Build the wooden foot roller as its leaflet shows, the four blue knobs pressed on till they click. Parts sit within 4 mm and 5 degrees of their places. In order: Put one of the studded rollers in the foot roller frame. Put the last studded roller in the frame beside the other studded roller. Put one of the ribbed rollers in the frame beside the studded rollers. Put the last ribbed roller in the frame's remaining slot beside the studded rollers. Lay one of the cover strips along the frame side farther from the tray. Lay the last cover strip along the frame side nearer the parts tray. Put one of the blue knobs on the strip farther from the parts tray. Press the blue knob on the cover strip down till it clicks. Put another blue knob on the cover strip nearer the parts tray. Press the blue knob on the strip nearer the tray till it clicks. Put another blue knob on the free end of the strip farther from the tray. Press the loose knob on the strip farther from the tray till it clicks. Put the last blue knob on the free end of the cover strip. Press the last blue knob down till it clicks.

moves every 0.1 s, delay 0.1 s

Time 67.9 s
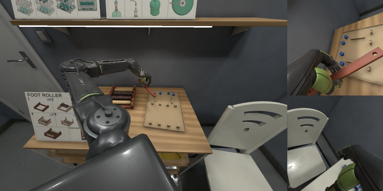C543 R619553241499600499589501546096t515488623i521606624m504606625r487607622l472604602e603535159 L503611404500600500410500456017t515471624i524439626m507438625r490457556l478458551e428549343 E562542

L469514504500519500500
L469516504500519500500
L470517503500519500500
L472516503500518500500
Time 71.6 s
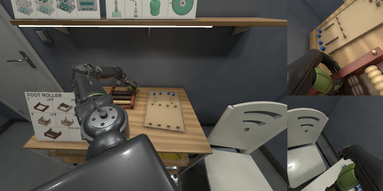C543 R619553240499600499589501546096t515488623i521606624m504606625r487607622l472604602e603535159 L480633408500600500400500500020t515472625i524438626m507437625r490457556l478458551e434554348 E562542

Lt500504500i500496500m500496500
Lt500505500i500492500m500494500r500501502l500501501
Lt500503500i500494500r500504503l501502505
Lt500501500r500501505l500501504
Lt500499500r500501503l501502504
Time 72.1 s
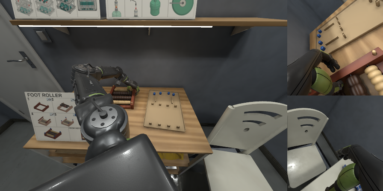C543 R619553240499600499589501546096t515488623i521606624m504606625r487607622l472604602e603535159 L480633408500600500400500500030t515476624i524431626m507431625r490460558l479460554e434554348 E562542

L500493499i500501500r500499505l500501504
L500482499l501501504
L504472500500497500500t500501500i500499500m500499500r500499503l500500502
L511466502500491500500t500501500r500500502l500500501
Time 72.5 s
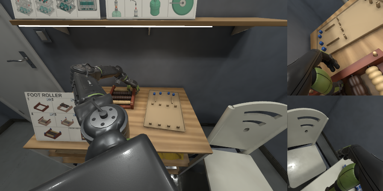C543 R619553240499600499589501546096t515488623i521606624m504606625r487607622l472604602e603535159 L480628408500600500400500500030t515475624i524431626m507431625r490459564l479461559e432553346 E562542

L523473505500487500500l500500501
L537489510500485500500r500501501
L546503513500484500500r500501501
L548508513500483500500
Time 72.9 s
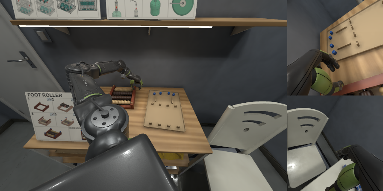C543 R619553240500600499589501546096t515488623i521606624m504606625r487607622l472604602e604535159 L493620412500600500402500480032t515476624i524430626m507430625r490459566l478461560e435552349 E562542

L547509513500483500500
L548509513500484500500
L545509512501484500500
L541508511501485500500
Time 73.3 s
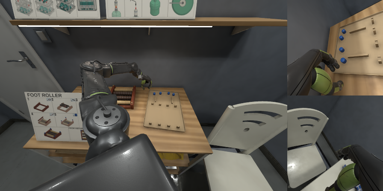C543 R619553240499600499589501546096t515488623i521606624m504606625r487607622l472604602e603535159 L513625418500600499410499457032t515476624i524430626m507430625r490460566l479461560e447554355 E562542

L533507509501488500500
L524507506500491500500
L513505503500494500500
L504502500
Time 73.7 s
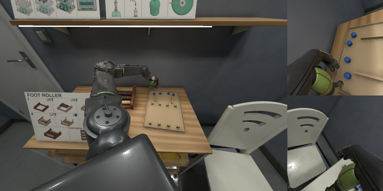C543 R619553240499600499589501546096t515488623i521606624m504606625r487607622l472604602e603535159 L526629422500600499418499443032t515476624i524430626m507430625r490460566l479461560e455556358 E562542

hold
hold
hold
L500504497501500499500
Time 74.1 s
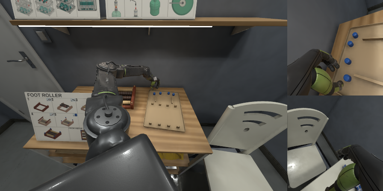C543 R619553240499600499589501546096t515488623i521606624m504606625r487607622l472604602e603535159 L526629422500600499419499442032t515476624i524430626m507430625r490460566l479461560e456556359 E562542

L500511495501499499500
L499517496
L500520498e508502502
L500519499
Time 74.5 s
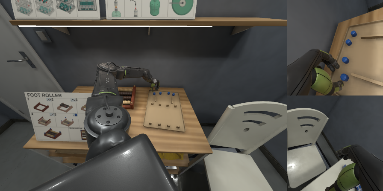C543 R619553240499600499589501546096t515488623i521606624m504606625r487607622l472604602e603535159 L526636421500600500419500441032t515476624i524430626m507430625r490460566l479461560e457557359 E562542

L500515499
L499512498
L499508499
hold
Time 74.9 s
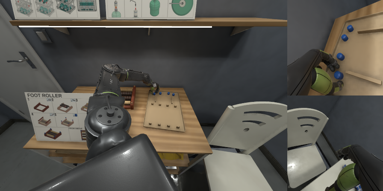C543 R619554240499600499589501546096t515488623i521606624m504606625r487607622l472604602e603535159 L526643421500600500419500441032t515476624i524430626m507430625r490460566l479461560e459559359 E562542

L500500499
hold
Lt500495500i500507500m500505500
hold
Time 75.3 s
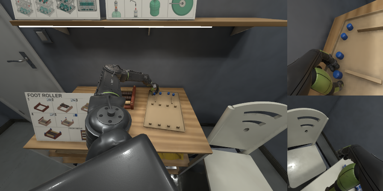C543 R619553240499600499589501546096t515488623i521606624m504606625r487607622l472604602e603535159 L526644421500600500419500441029t515475624i524431626m507431625r490460566l479461560e460560360 E562542

Lt500495500i500507500m500505500
Lt500495500i500507500m500505500
Lt500496500i500507500m500505500
Lt500496500i500507499m500505500
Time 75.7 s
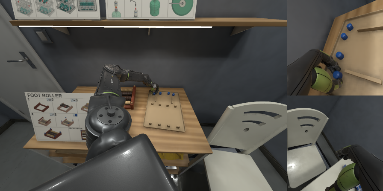C543 R619553240499600499589501546096t515488623i521606624m504606625r487607622l472604602e603535159 L526644421500600500419500441016t515470625i524440626m507438626r490460566l479461560e460560360 E562542

Lt500497499i499503499m499501499
Lt501491497i499504498m499502498r500500498l500500499
Lt501486496i498506498m499504498r500500497l501500497
Lt502486496m500506498r500500497
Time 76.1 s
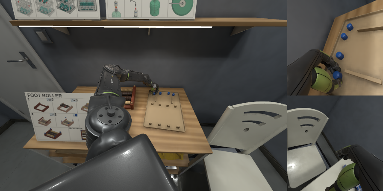C543 R619553240499600499589501546096t515488623i521606624m504606625r487607622l472604602e603535159 L526644421500600500419500441014t515469624i524441626m506439625r490460564l479461558e460560360 E562542

L499492498i498508497r500500497l501499497
L500480498r500500497
L496467499500498500500t501487496i499508497r500500497l500500498
L489458501500496500500r500500497l500500498
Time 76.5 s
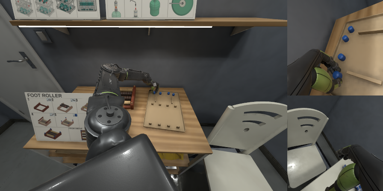C543 R619553240499600499589501546096t515488623i521606624m504606625r487607622l472604602e603535159 L526636421500600500420500440014t515469624i524442626m506439625r490460561l479460555e456557359 E562542

L477462502500494500500
L462475504500492500500r500499497l500499498
L451486506500492500500
L447492507500491500500e472497485
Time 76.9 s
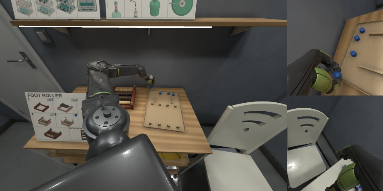C543 R619553240499600499589501546096t515488623i521606624m504606625r487607622l472604602e603535159 L511625423500600500427500432013t515468624i524442626m506439625r491459557l479460553e444553354 E562542

L448495507500490500500r499499499l500499499e474499486
Re500500501 L448497507500490500500e477500485
L447497507500489500500
L448497507500487500500t502487496r500499499l500499499
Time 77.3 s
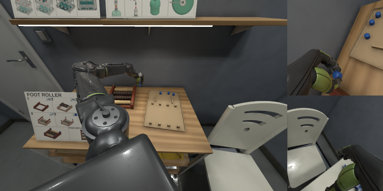C543 R619553240499600499589501546096t515488623i521606624m504606625r487607622l472604602e603534159 L488623427501600501438501421013t515468624i524442626m506439625r490458557l478459552e433552347 E562542

L448498507500487500500
L448497507500486500500
L447498507500485501500
L448498507500484501500
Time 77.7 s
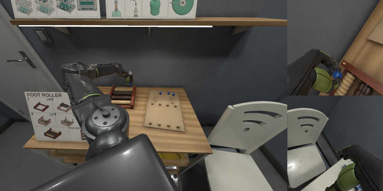C543 R619553240499600499589501546096t515488623i521606624m504606625r487607622l472604602e603535159 L466623431500600500456500410013t515468624i524442626m506439625r490458556l478458551e427551342 E562542

L448497507500483500500
L448497507500483500500e493501494
L450497507500483500500e495503495
L455498507501484501500
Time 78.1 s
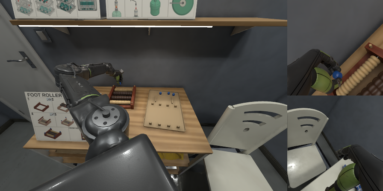C543 R619553240500600499589501546096t515488623i521606624m504606625r487607622l472604602e604535159 L443622434501600500480500402013t515468624i524442626m506439625r490458556l478458551e424551339 E562542

L464498505501486501500
L474498503500489501500
L485498502500494500500
L495498501500498500500
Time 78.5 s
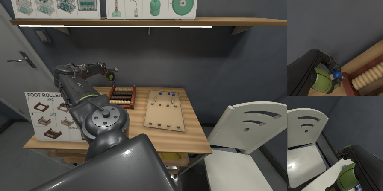C543 R619553240500600499589501546096t515488623i521606624m504606625r487607622l472604602e604535159 L431622436500600500496500400013t515468624i524442626m506439625r490458556l478458551e424551340 E562542

hold
L501498499
hold
L501502499
L503508499
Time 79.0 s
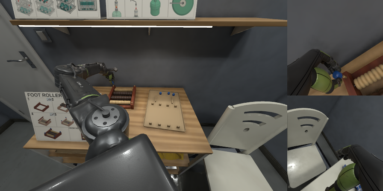C543 R619553240499600499589501546096t515488623i521606624m504606625r487607622l472604602e604535159 L431623436500600500497500400013t515468624i524442626m506439625r490458556l478458551e424551340 E562542

L504511500
L502510500
L500508499
L500506498
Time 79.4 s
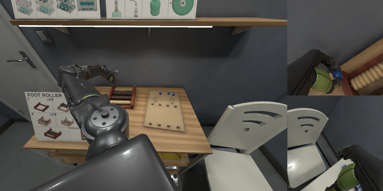C543 R619553240499600499589501546096t515488623i521606624m504606625r487607622l472604602e604535159 L431627436500600500497500400013t515468624i524442626m506439625r490458556l478458551e426553341 E562542

L501506499
L501506499
L501504499
L501501499
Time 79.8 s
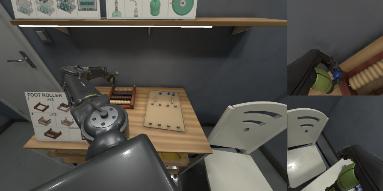C543 R619553240500600499589501546096t515488623i521606624m504606625r487607622l472604602e604535159 L431630436500600500497500400013t515468624i524442626m506439625r490458556l478458551e427553342 E562542

hold
hold
Lt501494499i499504499m500503499
Lt500501500i500501500m500501500
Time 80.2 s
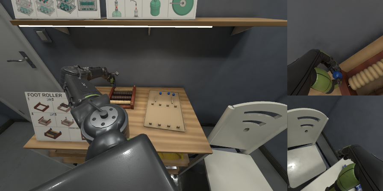C543 R619553240499600499589501546096t515488623i521606624m504606625r487607622l472604602e604535159 L431630437500600500497500400014t515469624i524442626m506439625r490458556l478458551e427554342 E562542

Lt500502500i500498500m500498500
Lt500504500i500496500m500496500
Lt500506500i500490500m500493500r500501502l500501501
Lt500504500r500503503l501502505
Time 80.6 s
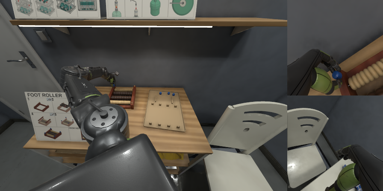C543 R619553240499600499589501546096t515488623i521606624m504606625r487607622l472604602e604535159 L431631436500600500497500400023t514473624i524436626m506434625r490458556l478458551e427554342 E562542

L500498499i499495500m500497500r500501506l500501503
Lt501500500r500501504l501502505
L500496499r500500503
L500491499r500500502l501501504
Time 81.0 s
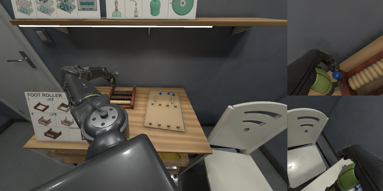C543 R619553240500600499589501546096t515488623i521606624m504606625r487607622l472604602e604535159 L431630436500600500497500400029t515475624i524431626m506431625r490460562l479461557e427553342 E562542

L500487498t500495500i500507500m500505500r500500504
L500484498l500500502
L500486499t500495500i500507499m500506500
Lt500496500i500507499m500506500
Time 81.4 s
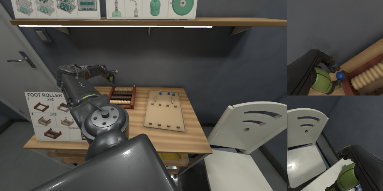C543 R619553240500600499589501546096t515488623i521606624m504606625r487607622l472604602e604535159 L431625436500600500497500400018t515470624i524438626m506436626r490460566l479461560e425552340 E562542

Lt500496500i500506500m500506500
L501500499t500496500i500505500m500506500
Lt500496500i500505500m500506500
Lt500496500i500506500m500506500
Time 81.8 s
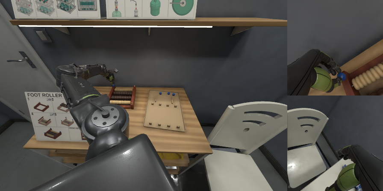C543 R619553240499600499589501546096t515488623i521606624m504606625r487607622l472604602e604535159 L431625436500600500497500400006t515465624i524445626m506444626r490460566l479461560e425552340 E562542

L500500499t500495500m500506500
Lt500495500
L501501499t500495500
L501502499t500499499m500501499
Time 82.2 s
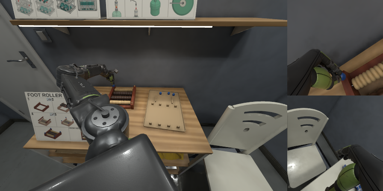C543 R619553240500600499589501546096t515488623i521606624m504606625r487607622l472604602e604535159 L431625436500600500497500400000t515460625i524449626m506450626r490460566l479461560e425552340 E562542

L501504499t500492497i499504498m500503498r500500499l500500499
L501507499t501490497i499505498m499504498r500500497l501500497
L501509498t501490497i499505498
L501511498t502484494i497509497m499508497r500500497l501499497
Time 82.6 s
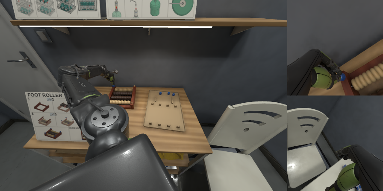C542 R619553241499600500589501546096t515488623i521606624m504606625r487607622l472604602e603535160 L431626437500600501497501400000t515459624i524451625m506451624r490460563l479461557e425553342 E562542

L500514498t501490497i498507498m500506499r500500497
L500516498t501494498i499504499m500504500r500499498l500499498
L500517498m500503500
L499503503500500500500r500499500l500500501
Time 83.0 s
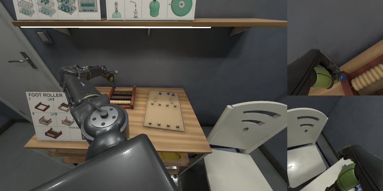C542 R619553241499600500589501546096t515488623i521606624m504606625r487607622l472604602e603535161 L431627438500600502497502400000t515459624i524452625m506453624r490459561l479460555e426553343 E562542

hold
Lr500500501
hold
hold
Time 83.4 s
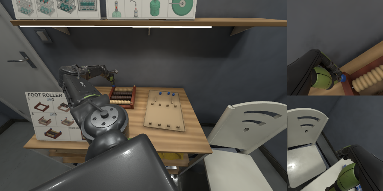C542 R619553241499600500589501546096t515488623i521606624m504606625r487607622l472604602e603535160 L431626438501600502497502400000t515461624i524452625m506453624r490459562l479460556e426553342 E562542

L500503500
L500502499
hold
L500500499
hold
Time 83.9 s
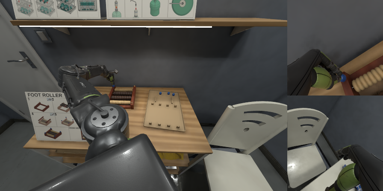C542 R619553241499600499589501546096t515488623i521606624m504606625r487607622l472604602e603535160 L431626438500600502497502400000t515460624i524452625m506453625r490459562l479460556e426553341 E562542

L501499499
L501497499
L501492499
L500481499500501500500t500499499i500498501m501496500r500500501l500500501
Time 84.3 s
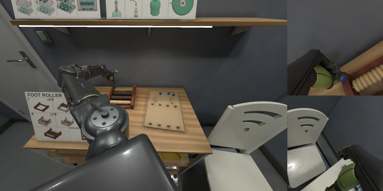C543 R619553240500600499589501546096t515488623i521606624m504606625r487607622l472604602e604535159 L431625437500600502497502400000t515460624i524452625m506453625r490459562l479460556e425552340 E562542

L503472498500503500500t500509500i501488502m501485501r500500502l500500502
L521477495500510500500t500516500i501481500m500483500r499500503l500501503
L542488493499516500500i501482500m500483501r500500502
L553498493499518500500t500509500i499489498m500490500r500500502
